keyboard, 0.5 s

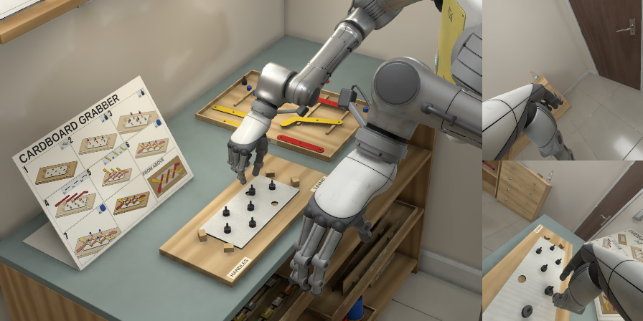R -18 1081 1463, -4 100 -5, -68 -6 -73, 15, tips 15 28 134, 16 72 136, 7 47 80, -10 44 71. L 95 679 742, 0 100 1, 72 -1 70, 104, tips 9 10 133, 25 -112 135, 6 -113 135, -11 -113 131. Base. Camera 1159, -2 58 82, 100 4 0

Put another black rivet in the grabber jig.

R> d3 f7 s4 x5 thumb 0 4 0 index 0 -4 0
